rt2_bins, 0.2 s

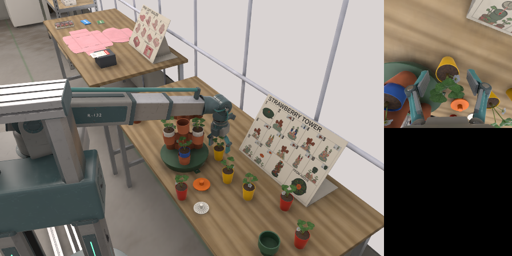R 247 -658 769, 0 0 -100, -75 -67 0, 78. Base. Camera -874 -339 1729, 79 -14 -59, -18 -98 -2

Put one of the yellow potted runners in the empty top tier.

0 128 128 127 128 128 128 135 128 128 128
